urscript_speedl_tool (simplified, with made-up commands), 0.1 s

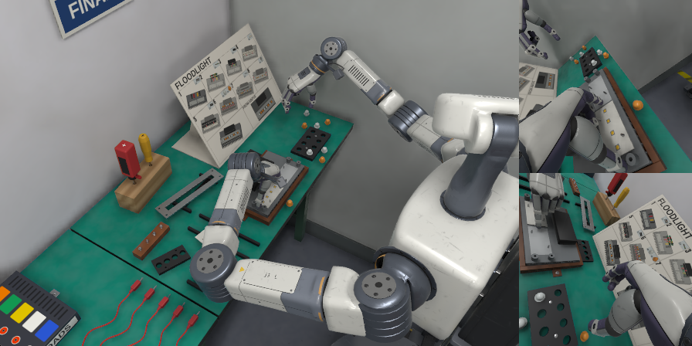R 133 925 1195, 0 100 0, -97 0 -24, 64, tips 15 5 125, 23 90 126, 6 79 123, -10 40 66, -22 39 59. L 30 1021 900, 1 100 0, -51 0 -86, 72, tips 15 12 123, 15 -105 124, 6 -44 74, -10 -39 65, -21 -39 59. Base. Camera 1068, 0 72 69, 100 0 0

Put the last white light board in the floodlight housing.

right: speedl(in_tool([0.000, 0.000, 0.000, 0.00, 0.00, 0.00]), a=5)
right: rq_move(76)
right: set_thumb([0.000, -0.041, -0.010])
right: set_index([-0.019, 0.035, -0.014])
right: set_middle([0.008, -0.058, -0.132])
right: set_ring([0.000, 0.000, 0.000])
right: set_little([0.000, 0.000, 0.000])
left: speedl(in_tool([0.000, 0.000, 0.000, 0.00, 0.00, 0.00]), a=5)
left: rq_move(64)
left: set_thumb([0.000, 0.000, 0.000])
left: set_index([0.000, 0.000, 0.000])
left: set_middle([0.000, 0.000, 0.000])
left: set_ring([0.000, 0.000, 0.000])
left: set_little([0.000, 0.000, 0.000])
set_base([0.000, 0.000, 0.00])
